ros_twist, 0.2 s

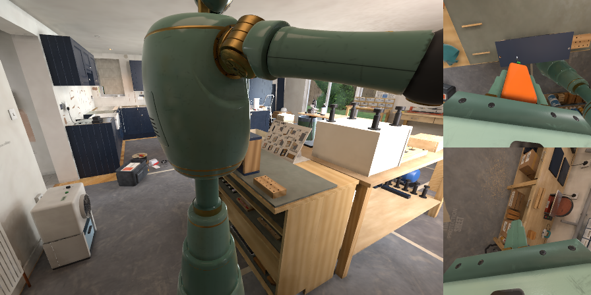R 491 -639 1329, 35 -50 -79, 47 -64 61, 0. L 422 528 1350, 1 -1 -100, -36 -93 1, 42. Base. Camera -235 -637 1431, 41 85 -32, 90 -43 -1

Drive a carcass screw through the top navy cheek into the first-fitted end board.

right_twist: {linear: {x: 0.000, y: 0.000, z: 0.000}, angular: {x: 0.00, y: 0.00, z: 0.00}}
right_gripper: {position: 0.000}
left_twist: {linear: {x: 0.005, y: 0.198, z: -0.012}, angular: {x: 0.00, y: 0.00, z: 0.00}}
left_gripper: {position: 0.032}
cmd_vel: {linear: {x: 0.000, y: 0.000}, angular: {z: 0.00}}
